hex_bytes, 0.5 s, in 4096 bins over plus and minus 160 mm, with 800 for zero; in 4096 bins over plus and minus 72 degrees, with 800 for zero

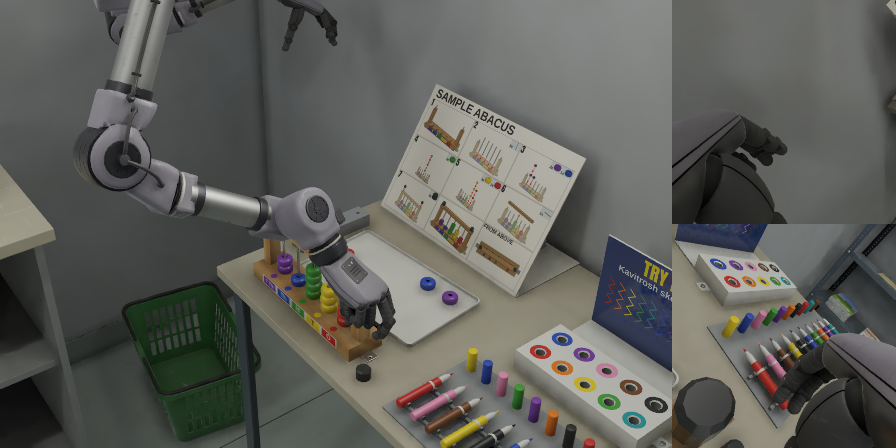R 44 951 1125, -1 100 0, 86 1 -51, 41, tips 15 18 125, 23 75 125, 5 75 125, -11 40 66, -27 38 60. L -66 783 1951, 0 100 0, -93 0 -36, 96, tips 15 12 123, 26 -105 124, 5 -106 125, -16 -106 122, -40 -102 103. Base. Camera 1073, 0 55 83, 100 0 0

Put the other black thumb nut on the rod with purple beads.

8027FEB798037F874D920800800800800800800800800800800800800800800800800800800800800800000800800800800800800800800800800800800800800800800800800
